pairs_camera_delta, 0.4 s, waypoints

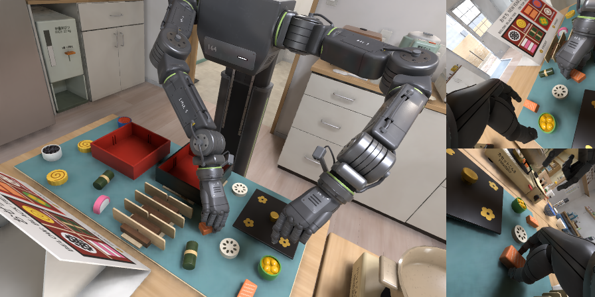R -29 188 648, -28 85 45, 48 53 -70, 15, tips 12 21 105, 13 59 106, 5 37 62, -8 34 55, -18 33 50. L 128 166 511, -16 79 59, 85 -19 49, 36, tips 12 -6 105, 12 -72 106, 5 -37 63, -8 -34 55, -18 -33 50. Base. Camera 1281, 17 -79 -59

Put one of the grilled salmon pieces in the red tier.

R: position x=+1 y=-8 z=-5 rotation rx=+0.2 ry=-0.8 rz=-0.2 grip=-15 thumb thumb_x=+1 thumb_y=+6 thumb_z=-1 index index_x=+1 index_y=-6 index_z=-1 middle middle_x=+0 middle_y=+0 middle_z=-3 ring ring_x=+0 ring_y=+0 ring_z=-3 little little_x=+0 little_y=+0 little_z=-2 | L: position x=-1 y=+0 z=+0 rotation rx=+0.1 ry=+0.6 rz=+0.3 grip=+1 thumb thumb_x=+0 thumb_y=+0 thumb_z=+0 index index_x=+0 index_y=+0 index_z=+0 middle middle_x=+0 middle_y=+0 middle_z=+0 ring ring_x=+0 ring_y=+0 ring_z=+0 little little_x=+0 little_y=-1 little_z=-2 | base forward=+0 left=+0 turn_left=+0.0
